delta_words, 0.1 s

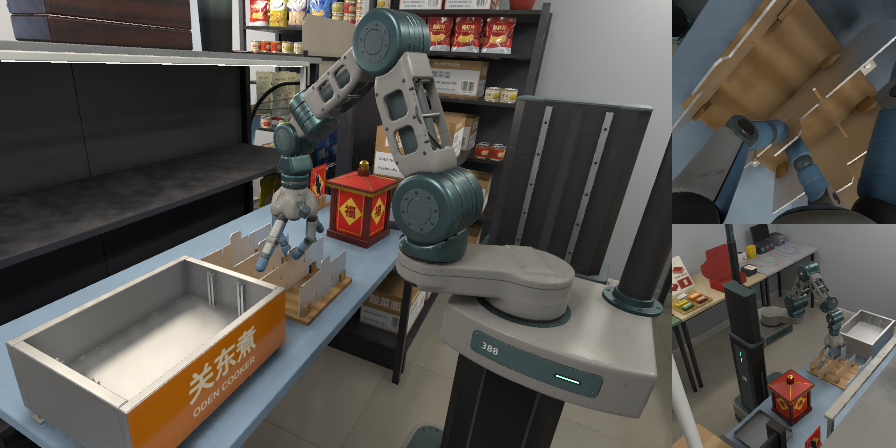R -78 419 863, -1 100 0, -89 0 46, 0, tips 0 -7 158, 124 0 138, 0 12 158, -124 0 138. Base. Camera 521, 2 37 93, 100 -5 0

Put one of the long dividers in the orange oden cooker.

R right 0t500507496i499500501m500490494r501500501 B500500500
